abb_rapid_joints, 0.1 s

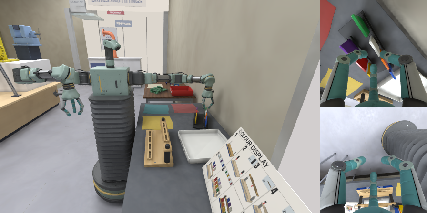R joints 103 39 -87 121 -113 115 82, 401 -149 229, 0 1 -100, -79 61 0, 44, tips 0 -30 146, 26 15 147, -26 15 146. L joints 102 115 -91 68 -139 120 -18, 84 785 131, 0 -1 -100, 34 94 0, 35, tips 0 26 147, 22 -13 147, -22 -13 146. Torso joints 341. Base. Camera 1294 307 617, -93 7 -37, 7 100 1
T_ROB_R: MoveAbsJ [103.5,39.2,-87.0,121.0,-113.3,114.9,82.5], vmax, fine, tool0;
T_ROB_R: g_MoveTo 43.8;
T_ROB_R: Set_thumb [0.0,-30.2,146.3];
T_ROB_R: Set_index [25.6,14.7,146.6];
T_ROB_R: Set_middle [-26.0,14.8,146.1];
T_ROB_L: MoveAbsJ [102.0,115.0,-91.1,68.0,-138.8,119.8,-18.3], vmax, fine, tool0;
T_ROB_L: g_MoveTo 35.0;
T_ROB_L: Set_thumb [0.0,25.7,146.6];
T_ROB_L: Set_index [21.9,-12.5,146.8];
T_ROB_L: Set_middle [-22.1,-12.7,146.4];
Set_torso [341.4];
Set_base [0.0,0.0,0.0];

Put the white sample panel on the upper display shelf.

T_ROB_R: g_MoveTo 44.1;
T_ROB_R: Set_thumb [0.0,-30.0,146.1];
T_ROB_R: Set_index [25.5,14.9,146.6];
T_ROB_R: Set_middle [-27.0,15.5,146.2];
T_ROB_L: MoveAbsJ [103.3,115.1,-92.4,67.0,-138.8,118.6,-16.0], vmax, fine, tool0;
T_ROB_L: g_MoveTo 35.5;
T_ROB_L: Set_thumb [0.0,25.9,146.7];
T_ROB_L: Set_index [22.3,-12.6,146.9];
T_ROB_L: Set_middle [-22.6,-12.4,147.0];
